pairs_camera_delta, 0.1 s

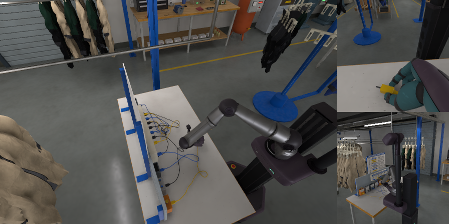R 218 193 1232, 0 4 100, 100 2 0, 3, tips 15 34 125, 15 61 126, 6 44 66, -10 41 58, -21 40 53. Base. Camera 1087, 1 -65 -76

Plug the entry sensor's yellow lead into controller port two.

position x=+4 y=-41 z=-45 rotation rx=+0.3 ry=-9.1 rz=-10.0 grip=-3 thumb thumb_x=+0 thumb_y=+8 thumb_z=-2 index index_x=+1 index_y=-7 index_z=-2 middle middle_x=+0 middle_y=+0 middle_z=-1 ring ring_x=+0 ring_y=+0 ring_z=+0 little little_x=+0 little_y=+0 little_z=+0 | base forward=+0 left=+0 turn_left=+0.0
